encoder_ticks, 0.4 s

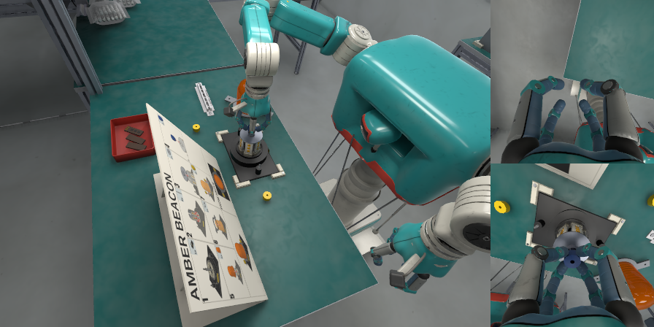R joints 105 57 -77 103 -74 90 9, 464 -167 874, 0 -1 -100, -51 -86 1, 20, tips 0 -17 122, 17 0 122, 0 17 122, -17 0 122. L joints 94 80 -57 117 -68 103 27, 400 289 931, -1 1 -100, 81 -58 -1, 36, tips 0 25 123, 25 0 123, 0 -25 123, -25 0 123. Torso joints 257. Camera 733 271 1398, -30 -51 -81, -90 42 7
3242,2697,1171,3224,1209,3075,2152,20,0,-17,122,17,0,122,0,17,122,-17,0,122,3118,2955,1404,3377,1276,3222,2355,36,0,25,123,25,0,123,0,-25,123,-25,0,123,257

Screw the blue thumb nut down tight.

3291,2705,1109,3227,1236,3036,2744,6,0,-13,120,9,0,119,0,10,119,-10,0,119,3120,2955,1406,3376,1279,3225,2355,36,0,25,123,25,0,123,0,-25,123,-25,0,123,255
